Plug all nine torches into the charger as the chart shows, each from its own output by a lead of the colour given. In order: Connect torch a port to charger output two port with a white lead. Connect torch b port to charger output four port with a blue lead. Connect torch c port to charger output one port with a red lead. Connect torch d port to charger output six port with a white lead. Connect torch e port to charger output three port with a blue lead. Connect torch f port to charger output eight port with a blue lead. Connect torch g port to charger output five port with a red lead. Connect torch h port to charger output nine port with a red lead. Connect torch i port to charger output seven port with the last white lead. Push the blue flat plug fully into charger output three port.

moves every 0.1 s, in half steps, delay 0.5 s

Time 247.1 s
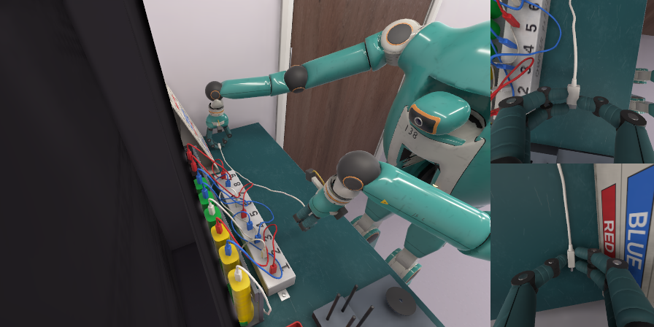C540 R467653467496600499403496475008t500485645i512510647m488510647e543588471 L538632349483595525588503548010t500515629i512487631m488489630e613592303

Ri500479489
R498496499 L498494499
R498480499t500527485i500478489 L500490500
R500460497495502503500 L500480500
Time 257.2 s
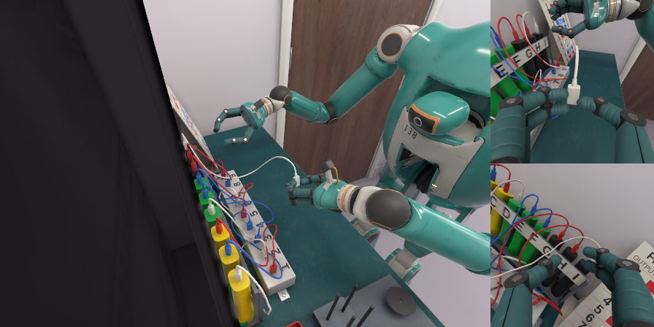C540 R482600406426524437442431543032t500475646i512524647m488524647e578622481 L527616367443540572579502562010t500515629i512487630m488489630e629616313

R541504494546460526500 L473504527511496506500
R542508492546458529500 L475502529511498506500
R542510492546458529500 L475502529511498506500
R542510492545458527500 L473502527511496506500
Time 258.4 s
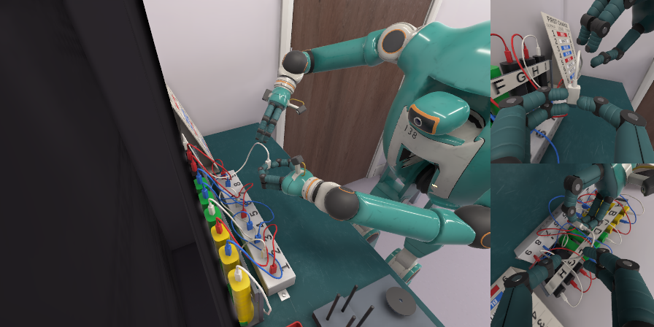C540 R510602400457569442509439421032t500475646i512524647m488524647e557582502 L510617386434514574575498566010t500515629i512487630m488489630e621618334

hold
R500500500
hold
hold
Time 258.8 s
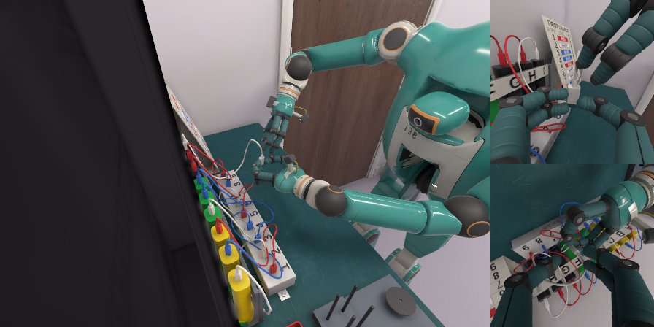C540 R510606395458573446523451416032t500475646i512524647m488524647e552582497 L506617390433508574574496567010t500515629i512487630m488489630e619617339

hold
hold
R498502499
hold
hold
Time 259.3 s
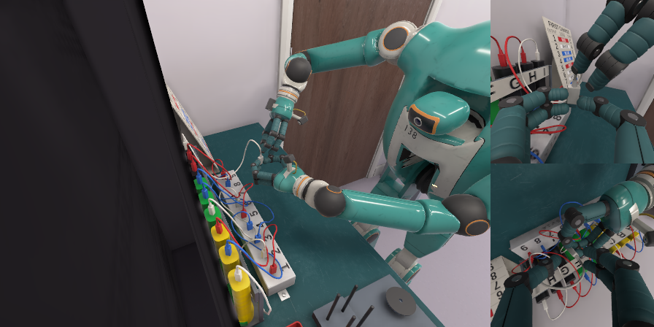C540 R510607395458573446523451416032t500475646i512524647m488524647e552582497 L506617390433508574574496567010t500515629i512487630m488489630e619617339

hold
R496504492509502505500t500506500i500495500m500494500
R490508484517504508500
R485512483511502506500t500506500i500495500m500494500 L500500500
R484516488t500506500i500495500m500494500
R485514493t500506500i500495500m500494500
R488508496t500506500i500495500m500494500
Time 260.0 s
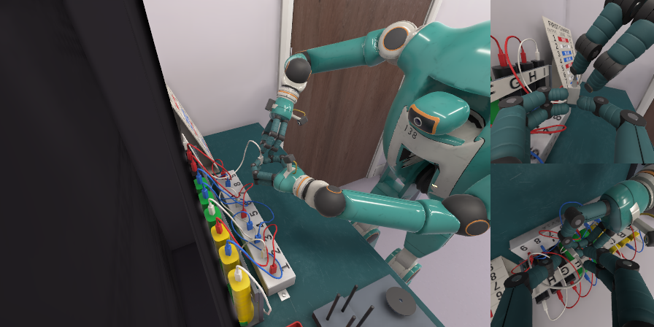C540 R510607395458573447523452415032t500475646i512524647m488524647e551582495 L506617390433508574574496567010t500515629i512487630m488489630e619617339

Rt500506500i500495500m500494500 Li500507497
Rt500506500i500495500m500494500
Rt500506500i500495500m500494500
Rt500506500i500494500m500493500
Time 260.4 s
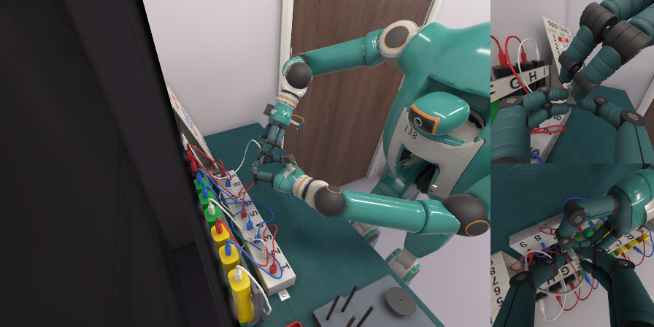C540 R507610392455575452524459412017t500483646i512518647m488517647e549584490 L506617390433508574574496567010t500515629i512487630m488489630e619617339

Rt500502499i500498499m500498499
Rt500512493i500489495m500492495
Rt500523486i500481490m500484491
Rt500529480i500475486m500479488
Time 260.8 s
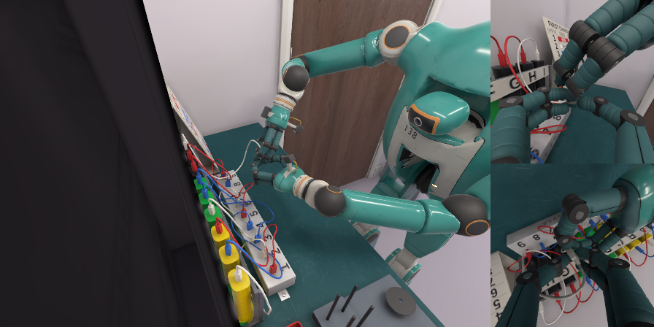C540 R506611391455575452524458412004t500490646i512513647m488510647e549584490 L506617390433508574574496567010t500515629i512487630m488489630e619617339

R500500500i500475487m500482490
Rt500525484i500477489m500486493
Rt500519489i500482492m500492496
Rt500516491i500485493m500494497
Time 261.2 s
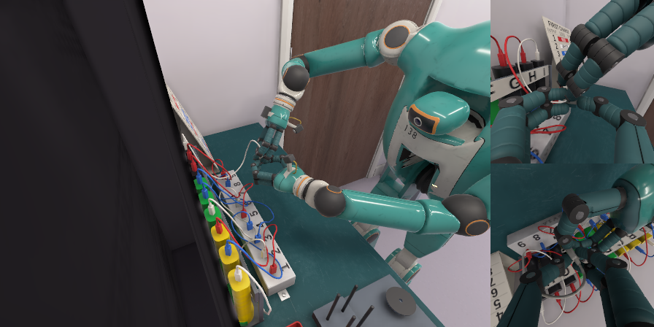C540 R506611391455575452524458412000t500493645i512512647m488505645e549584490 L506617390433508574574496567010t500515629i512487631m488489631e619617339

Rt500519489i500482492m500492496 Lt500493496i500506497m500505497
Lt500498499i500502499m500502499
L501500498t500501500i500499500m500499500
Lt500502500i500498500m500498500
